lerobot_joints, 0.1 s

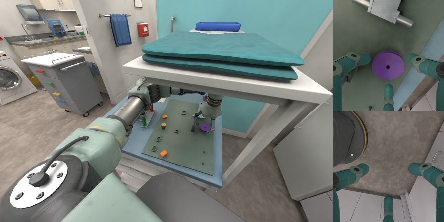R joints 85 103 -78 139 -122 115 -90, 233 -441 56, 0 0 -100, -3 -100 0, 70, tips 0 -43 147, 38 22 147, -37 21 147. L joints 88 24 -84 86 -132 117 1, 545 104 36, 0 0 -100, 93 -37 0, 64, tips 0 40 147, 35 -20 146, -35 -20 146. Torso joints 307. Base. Head 34 40. Camera 95 46 481, 63 43 -65, 56 -83 0
{"right_j1.pos": 85.5, "right_j2.pos": 102.7, "right_j3.pos": -78.3, "right_j4.pos": 138.7, "right_j5.pos": -122.4, "right_j6.pos": 115.4, "right_j7.pos": -90.0, "right_grip.pos": 50, "right_thumb_x.pos": 0.0, "right_thumb_y.pos": -42.9, "right_thumb_z.pos": 146.6, "right_index_x.pos": 37.8, "right_index_y.pos": 22.1, "right_index_z.pos": 146.9, "right_middle_x.pos": -37.3, "right_middle_y.pos": 21.5, "right_middle_z.pos": 146.7, "left_j1.pos": 87.7, "left_j2.pos": 23.7, "left_j3.pos": -83.6, "left_j4.pos": 86.2, "left_j5.pos": -131.9, "left_j6.pos": 117.3, "left_j7.pos": 1.0, "left_grip.pos": 45, "left_thumb_x.pos": 0.0, "left_thumb_y.pos": 40.1, "left_thumb_z.pos": 146.7, "left_index_x.pos": 35.1, "left_index_y.pos": -20.2, "left_index_z.pos": 146.4, "left_middle_x.pos": -34.9, "left_middle_y.pos": -19.7, "left_middle_z.pos": 146.1, "t1.pos": 306.6, "forward.pos": 0.0, "left.pos": 0.0, "turn_left.pos": 0.0, "pan.pos": 34.3, "tilt.pos": 40.1}

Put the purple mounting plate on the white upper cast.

{"right_j1.pos": 85.5, "right_j2.pos": 102.7, "right_j3.pos": -78.3, "right_j4.pos": 138.8, "right_j5.pos": -122.4, "right_j6.pos": 115.4, "right_j7.pos": -90.0, "right_grip.pos": 50, "right_thumb_x.pos": 0.0, "right_thumb_y.pos": -43.0, "right_thumb_z.pos": 146.6, "right_index_x.pos": 37.3, "right_index_y.pos": 21.8, "right_index_z.pos": 146.3, "right_middle_x.pos": -37.3, "right_middle_y.pos": 21.6, "right_middle_z.pos": 146.8, "left_j1.pos": 86.8, "left_j2.pos": 23.9, "left_j3.pos": -83.7, "left_j4.pos": 86.4, "left_j5.pos": -132.2, "left_j6.pos": 116.5, "left_j7.pos": 1.5, "left_grip.pos": 45, "left_thumb_x.pos": 0.0, "left_thumb_y.pos": 39.3, "left_thumb_z.pos": 146.2, "left_index_x.pos": 34.9, "left_index_y.pos": -20.7, "left_index_z.pos": 146.4, "left_middle_x.pos": -35.2, "left_middle_y.pos": -19.8, "left_middle_z.pos": 146.1, "t1.pos": 306.6, "forward.pos": 0.0, "left.pos": 0.0, "turn_left.pos": 0.0, "pan.pos": 34.3, "tilt.pos": 40.1}
